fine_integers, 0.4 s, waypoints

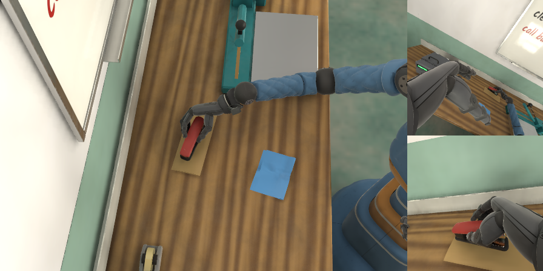R 588 -622 96, 68 26 -69, 47 -87 15, 28, tips 16 23 123, 25 67 125, 6 67 124, -14 59 121. L 456 18 549, -25 -83 -49, -97 23 9, 96, tips 17 13 122, 29 -106 123, 6 -107 125, -18 -107 121. Camera 1002 -21 1515, -28 -36 -89, -78 63 -2
58808,-62241,9590,-27182,-7827,-12185,2753,1647,2288,12339,2534,6721,12504,560,6662,12419,-1363,5885,12087,45593,1775,54944,13841,-16672,7011,9600,1685,1262,12196,2906,-10595,12350,560,-10687,12460,-1800,-10704,12098

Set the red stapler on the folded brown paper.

56433,-64647,7427,-26782,-8491,-12048,1273,2304,6100,10824,2334,4221,11511,560,5419,11879,-1363,5822,12019,45584,1775,54949,13835,-16667,7016,9600,1683,1261,12197,2905,-10594,12350,560,-10685,12460,-1800,-10705,12098
